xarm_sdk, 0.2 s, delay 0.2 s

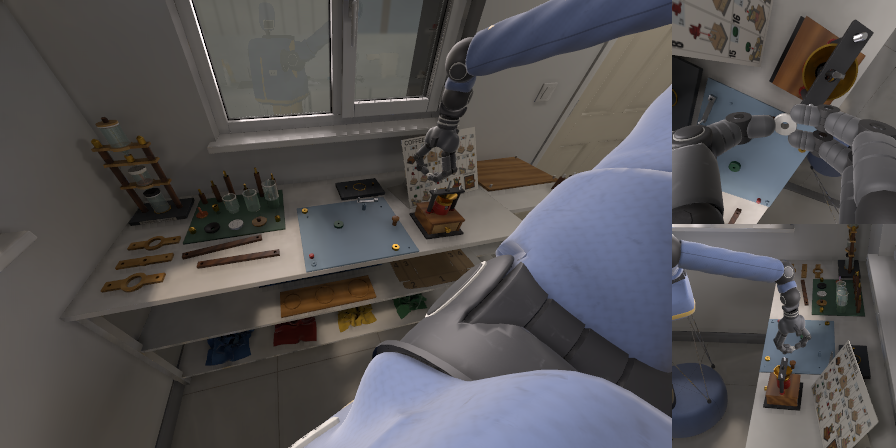R 451 -794 216, 3 0 -100, -100 9 -3, 14, tips 0 -21 158, 15 16 160, -15 16 160. Base. Camera 117 -63 628, 57 -48 -66, -65 -76 0
arm.set_servo_cartesian([450.9, -793.6, 216.2, -178.3, 0.2, -95.3])
arm.set_gripper_position(77)
arm.move_thumb(0.0, -20.6, 158.3)
arm.move_index(15.2, 15.7, 159.8)
arm.move_middle(-15.2, 15.7, 160.2)
base.move(0.0, 0.0, 0.0)

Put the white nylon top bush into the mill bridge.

arm.set_servo_cartesian([411.4, -825.9, 232.5, -178.0, 0.3, -111.9])
arm.set_gripper_position(0)
arm.move_thumb(0.0, -17.2, 156.5)
arm.move_index(15.2, 13.2, 158.9)
arm.move_middle(-15.2, 14.3, 158.7)
